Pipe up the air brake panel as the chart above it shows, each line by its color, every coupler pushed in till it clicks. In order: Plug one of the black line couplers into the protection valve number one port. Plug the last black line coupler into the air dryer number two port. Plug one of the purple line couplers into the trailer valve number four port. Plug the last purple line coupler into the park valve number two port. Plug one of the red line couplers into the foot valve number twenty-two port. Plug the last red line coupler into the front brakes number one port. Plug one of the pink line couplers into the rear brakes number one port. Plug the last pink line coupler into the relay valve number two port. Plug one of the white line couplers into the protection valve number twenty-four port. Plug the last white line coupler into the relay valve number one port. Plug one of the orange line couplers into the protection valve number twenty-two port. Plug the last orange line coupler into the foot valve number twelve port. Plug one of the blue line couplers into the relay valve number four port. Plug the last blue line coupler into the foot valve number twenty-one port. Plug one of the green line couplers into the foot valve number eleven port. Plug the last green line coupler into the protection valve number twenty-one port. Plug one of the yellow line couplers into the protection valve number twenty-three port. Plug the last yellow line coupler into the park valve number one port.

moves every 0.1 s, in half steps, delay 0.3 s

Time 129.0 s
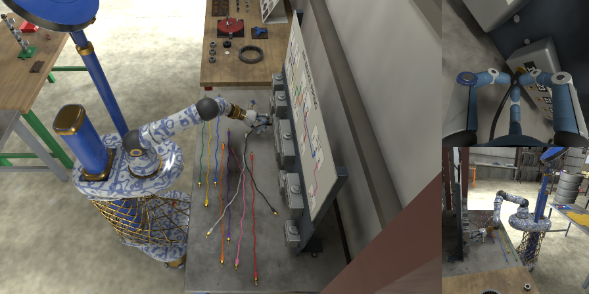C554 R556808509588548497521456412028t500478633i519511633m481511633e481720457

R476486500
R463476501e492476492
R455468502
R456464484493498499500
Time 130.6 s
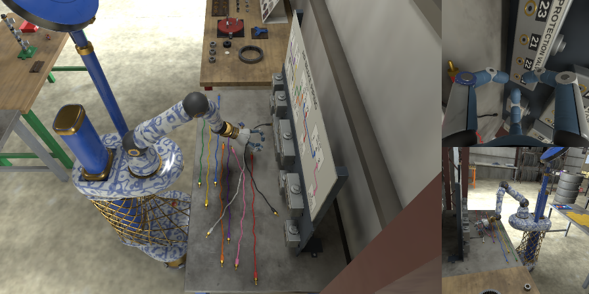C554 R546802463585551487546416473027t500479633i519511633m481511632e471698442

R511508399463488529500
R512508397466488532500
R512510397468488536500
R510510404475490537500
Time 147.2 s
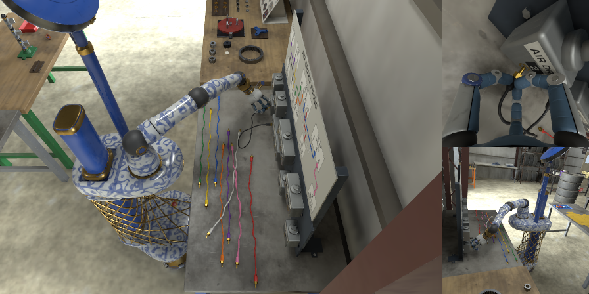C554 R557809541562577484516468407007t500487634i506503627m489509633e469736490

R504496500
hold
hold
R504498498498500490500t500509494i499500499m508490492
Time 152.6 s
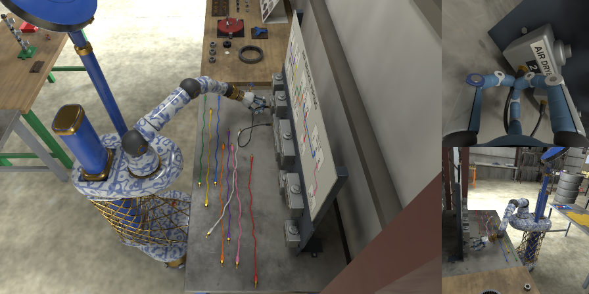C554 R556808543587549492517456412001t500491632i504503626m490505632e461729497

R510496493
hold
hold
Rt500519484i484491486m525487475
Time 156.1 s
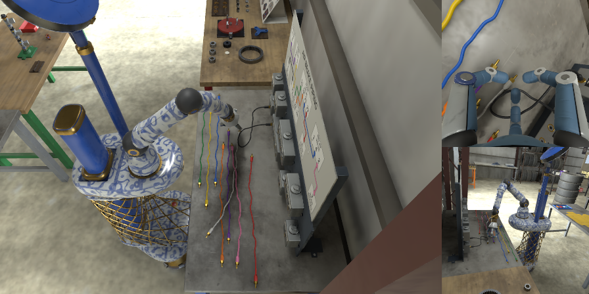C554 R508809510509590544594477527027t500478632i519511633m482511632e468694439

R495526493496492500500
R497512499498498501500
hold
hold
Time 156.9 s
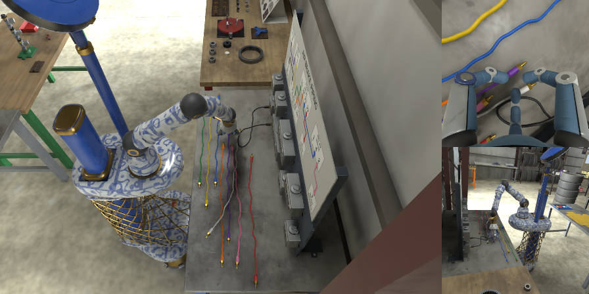C554 R504817507501592538588481544027t500478632i519511633m482511632e471698440

R500530511
R499522507t500502500i498498500m502498500
R499514503t500505500i496497500m504497500
R498514501i497498501
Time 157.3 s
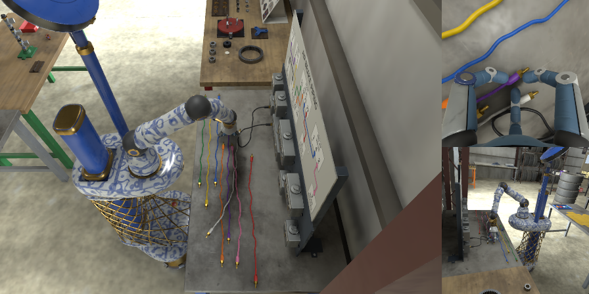C554 R504824510499592538586482548027t500478632i519511633m482511632e475704443

R499514498t500504500i498498502m504498500
Rt500504500i498499503m503498500
R498514496t500499500
Rt500500499i501500502m501499499
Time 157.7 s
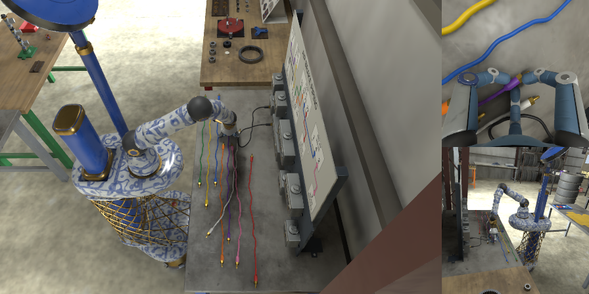C554 R504825511500592539586480548019t500484632i518510630m486508632e476705443

Rt500503497i497498500m505497496
Rt500506496i493496498m508495494
R499510498t500506497i492495498m509494494
R498506496500500500500
R498502496513500501500
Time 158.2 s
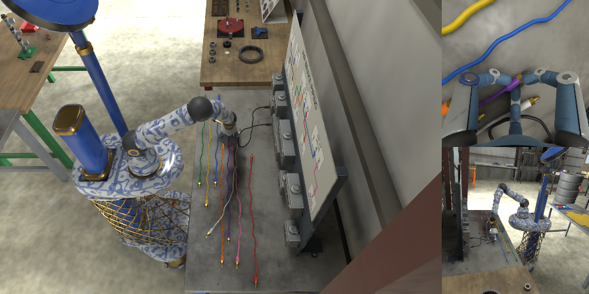C554 R504826511500592539586480548018t500485631i518511628m488508631e476706443

R498498496527500501500i495497501
R498496496534500503500t500505497m508494494
R499494498538500501500t500506497i497499501m509493494
R502494499539500500500
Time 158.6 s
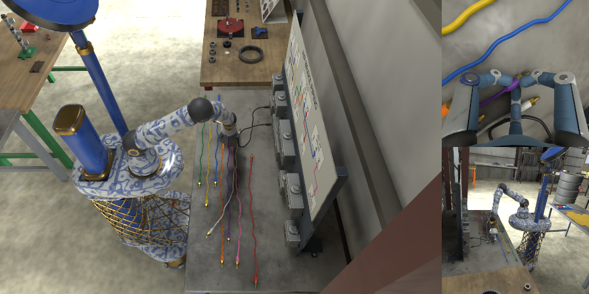C554 R504826511499588547586476545012t500486631i512507627m489508631e478709435

R502494499540500502500
R501494497540500502500t500507496i497498499m509492493
R501490497538500501500
R501480497524500500500
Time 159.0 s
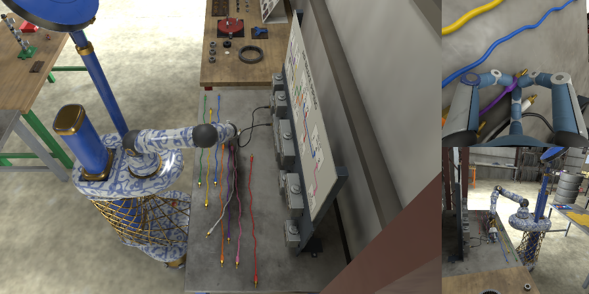C554 R504824511499575566586467539010t500486631i511506628m490509632e480725411

R500474500
R498482501t500507497i499500501m508492494
R500492500t500506498i501501502m506493495
hold
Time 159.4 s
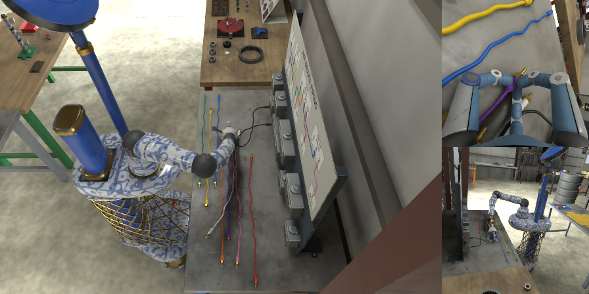C554 R504821511498560580586460532009t500486632i509505627m490509633e478738399

Rt500505497
R500496500
R501480502500502500500
R498460505500508500500
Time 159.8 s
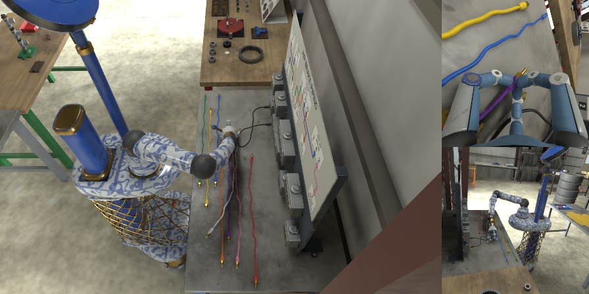C554 R504819511498560580586460532009t500487633i510506628m490509633e477737398

R495444513497518499500m505493495
R494438522496528500500t500504497
R493438529496534500500t500505497m506493495
R496442530496536502500
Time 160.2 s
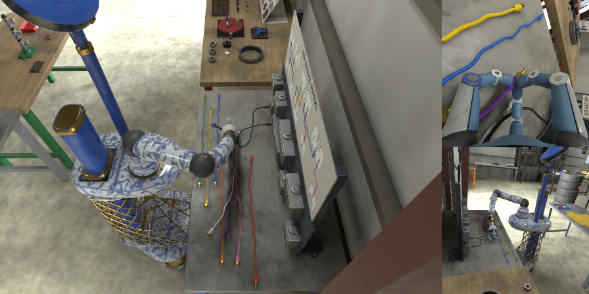C554 R504814512502560580587460528010t500487633i510506628m490509633e476729399

R503448531494536502500i499500500m506493494
R512454532494538502500i499499500m507492494
R521460532494538502500t500506496i498499499m507492493
R526466530494538501500
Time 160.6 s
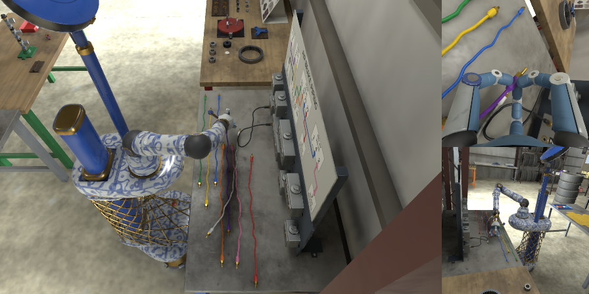C554 R504801518521563575592462507010t500487633i510506628m490509633e473707412

R533470531494538501500
R538472532494538502500
R542476532494538502500
R544478531494540502500
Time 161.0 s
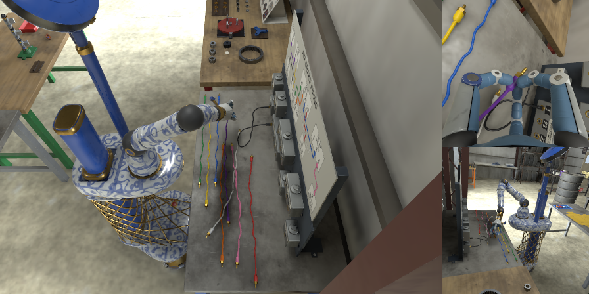C554 R509793524540566564591463482009t500487633i509506628m491509633e466692432

R547480532494540502500
R547478532495540504500i500500501e449486603
R544476531495538504500e451496598
R543474534494538502500e464506583
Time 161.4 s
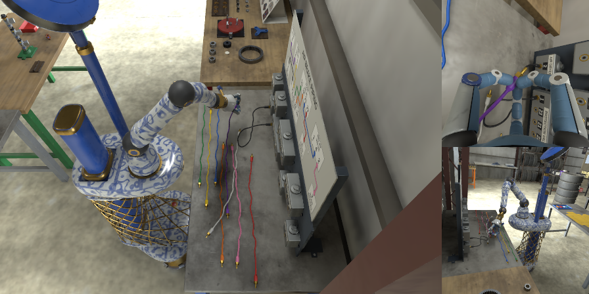C554 R519787530554569549583464458009t500487632i509505627m491510633e457685453

R541472534494538502500e489520559
R539474533495538504500
R536474532498538505500
R532472534498538505500
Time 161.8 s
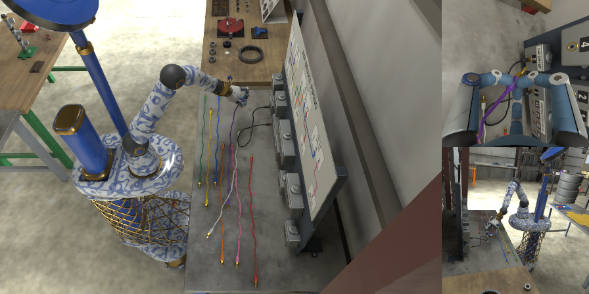C554 R529782537563571530569465437009t500487632i509505627m491510633e451686470

R536472532498536505500
R543474529499534503500
R554486524499528503500i501500501m506491494
R562498517500520500500i500500501
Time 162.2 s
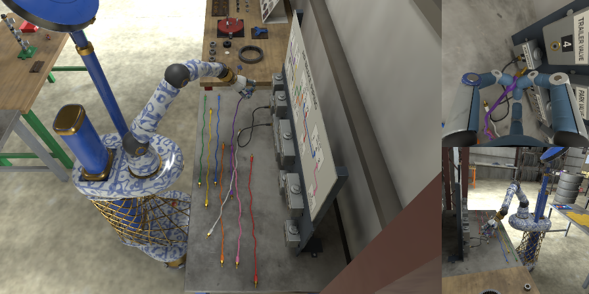C554 R537776543565575511551467420009t500487632i509505627m491510633e456695477

R556506508500510500500
R542508501
R523506499501500497500
R509502500
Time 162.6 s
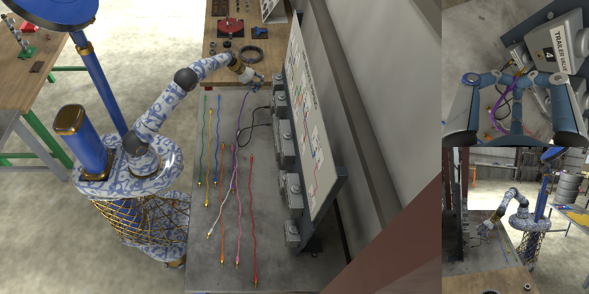C554 R550774547564577498536468413009t500487633i509505627m491510633e462709485

hold
R500498500
hold
hold
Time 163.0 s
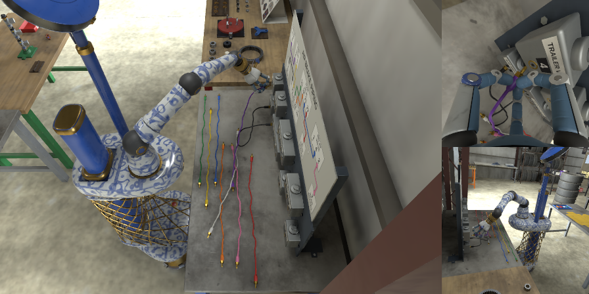C554 R553775547564576498536468412009t500487633i509505627m491510633e463712485

R500498500
hold
R500498500
hold
Rm506490493
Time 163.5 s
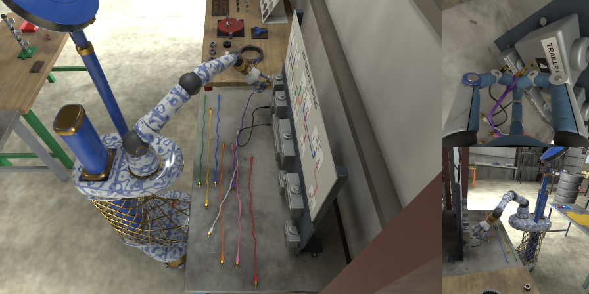C554 R553775547565576498536468412009t500487633i509505627m491510633e463711485

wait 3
R504496500500506500500
R507496501501512502500
R510496502499516503500
R509494500499516503500
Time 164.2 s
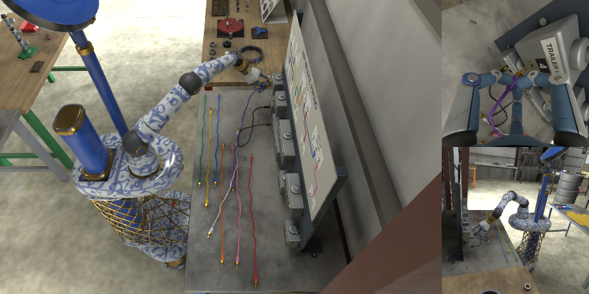C554 R553774547565576497534468412009t500487633i509505627m491510633e463712486

R507496501500514500500i501501502m505490494
R506498499500510500500t500505497i503502503m503491495
R504502498500506500500
R505504496i502502503
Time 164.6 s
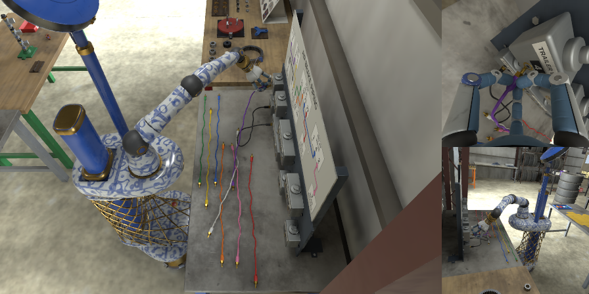C554 R555774547563577491525468409009t500487633i509505627m491510633e464721491

R507504495i501501501
R507504495
R506502499
R506498499
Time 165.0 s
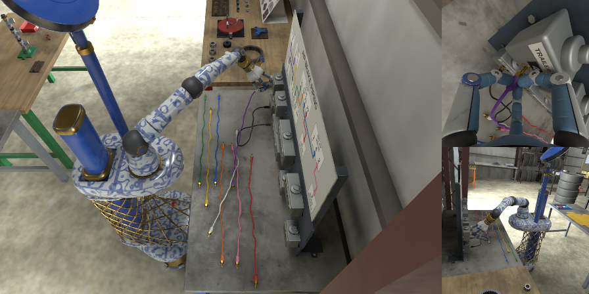C554 R556774546562577489523468408010t500487633i511507629m491509633e464724492

R507496501499498498500i499499501
R507494501500496496500i499499500m505491494
R505492502498494490500t500506496i498498499m507491494
R504492500499494487500t500507496m508491493
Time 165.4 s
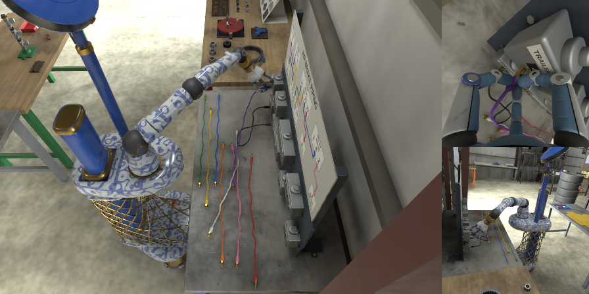C554 R557774547563577489523468408011t500486633i511507629m490509633e464725492

Rm508492493
hold
hold
hold
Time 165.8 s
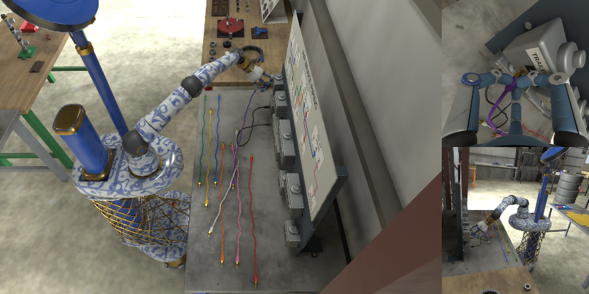C554 R558773547568573491524466409009t500486633i509505628m489508633e463720490

R504498498
R504498498499500498500t500508495i498499499m510491492
R504498498499500492500t500510493i496498497m513490489
R504498500497500484500t500511493i495498497
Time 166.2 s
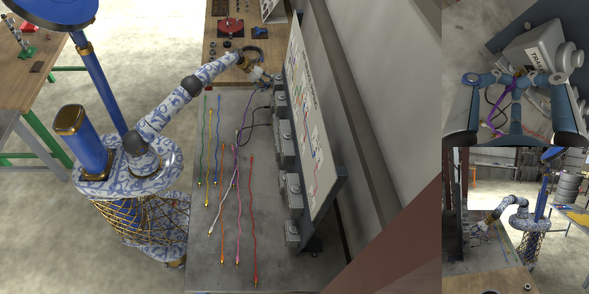C554 R558773547568573491525466409009t500486633i509505628m489508633e464720490

R506498499498500481500m513489488
R506496499498500481500i499499500
R506496499498498481500
R506496499500498485500
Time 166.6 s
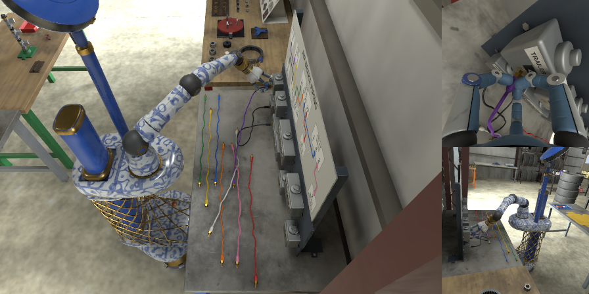C554 R559773547575565490521462410007t500487633i506503626m490510633e462717491

R506496498500500491500
hold
R506498498499500498500
hold
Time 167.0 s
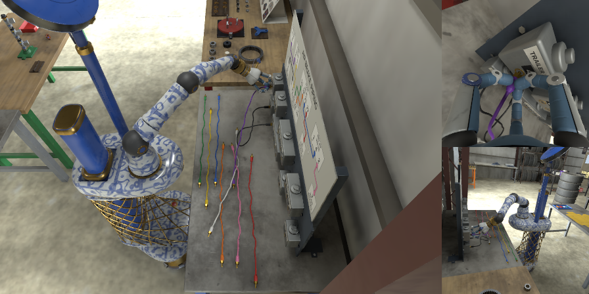C554 R559773547580559490518460410007t500487633i506504626m490510633e460715492

Rt500508495m510491492
R502498499499498494500t500503498i499500500m504497497
R497500499498496490500t500499500i501500500m499500500
R489502500500494489500t500498500i501501500m499500500e480480509
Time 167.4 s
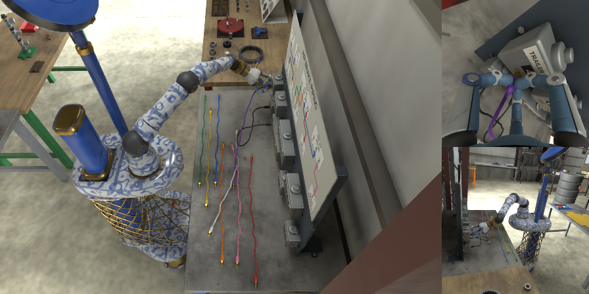C554 R559773547580559490518460410007t500487633i506504626m490510633e460715492

R482506499500494489500t500498500i502501500m498501500
R480506498500494489500t500498500i503502501m497501500
R485506500498496490500t500495499i506503501m494502499
R491504500499498494500i508504504m495500500
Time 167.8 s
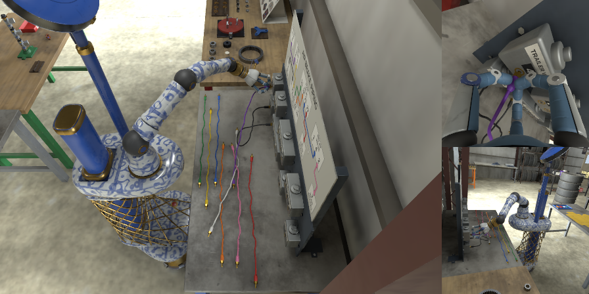C554 R557773547585552492518458411010t500485633i507504626m489511634e456711493

Rt500498500i508504505m497499500
Ri504502504m499498499
Rt500504500i500500503m502497499
Rt500506500i497499502m504496500
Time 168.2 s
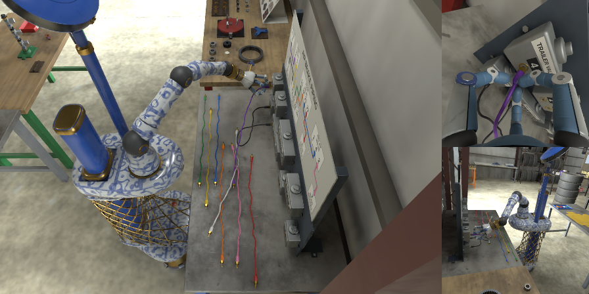C554 R555774547588548494518456412022t500480632i515508630m484511633e454709494

Ri496498501m504497500
Rt500504500i496498500m504497500
Rt500504500i495497500m505497500
Rt500504500i499500500
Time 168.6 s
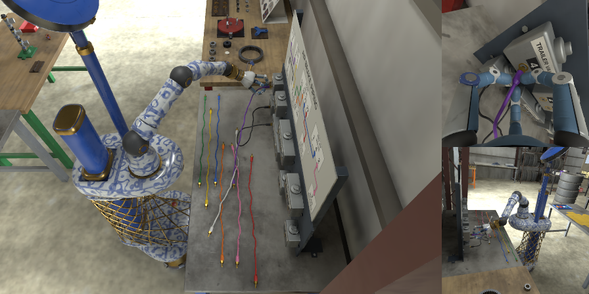C554 R555774547587548494518456412015t500486633i514508633m487508633e454709494

Rt500505500m503499500
Rt500504497i493496495m506497495
Rt500504496i492495495m507496495
Rt500505496i491494495m508495495
